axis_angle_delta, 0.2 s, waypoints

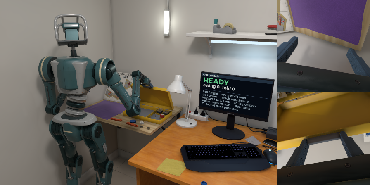R 477 -381 257, 75 -22 -63, 28 96 0, 70. L 427 197 146, 56 -11 -82, -71 45 -54, 110. Base. Camera -1352 -874 813, 91 28 -31, 29 -96 -2

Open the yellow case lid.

right position: 4.5 -1.2 1.4; rotation: 0.27 0.96 0.00 3.1; gripper: 6.5
left position: 0.1 0.0 0.0; rotation: -0.18 0.95 -0.26 0.1
base: 0.0 0.0 0.0
